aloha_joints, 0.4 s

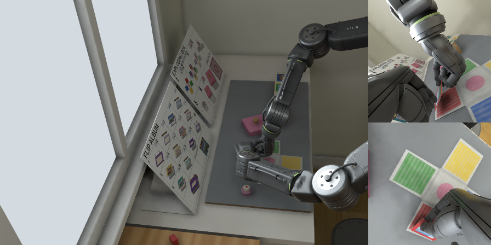R joints 78 9 -114 79 62 -57 -85, 551 -1 805, 81 -8 -58, -57 17 -81, 0, tips 13 32 105, 14 41 105, 5 37 56, -8 35 49, -18 34 45. L joints 53 33 -75 69 127 -40 -81, 558 61 826, 9 -39 -91, -21 89 -40, 0, tips 17 -37 67, 15 -40 105, 5 -37 63, -9 -34 55, -19 -32 50. Torso joints 743. Base. Camera 391 1156 1901, 26 -73 -63, -96 -25 -10
[0.924, 0.584, -1.304, 1.205, 2.222, -0.698, -1.410, 0.00, 0.017, -0.037, 0.067, 0.015, -0.040, 0.105, 0.005, -0.037, 0.063, -0.009, -0.034, 0.055, -0.019, -0.032, 0.050, 1.355, 0.162, -1.983, 1.387, 1.079, -1.000, -1.482, 0.00, 0.013, 0.032, 0.105, 0.014, 0.041, 0.105, 0.005, 0.037, 0.056, -0.008, 0.035, 0.049, -0.018, 0.034, 0.045, 0.743, 0.000, 0.000, 0.000]

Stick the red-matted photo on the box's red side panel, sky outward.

[0.878, 0.402, -1.260, 0.979, 2.220, -0.727, -1.521, 0.00, 0.018, -0.038, 0.068, 0.014, -0.040, 0.104, 0.005, -0.037, 0.063, -0.009, -0.033, 0.056, -0.018, -0.032, 0.051, 1.319, 0.120, -2.008, 1.326, 1.065, -1.005, -1.503, 0.00, 0.014, 0.038, 0.103, 0.014, 0.037, 0.104, 0.005, 0.037, 0.056, -0.008, 0.035, 0.049, -0.018, 0.034, 0.045, 0.743, 0.000, 0.000, 0.000]
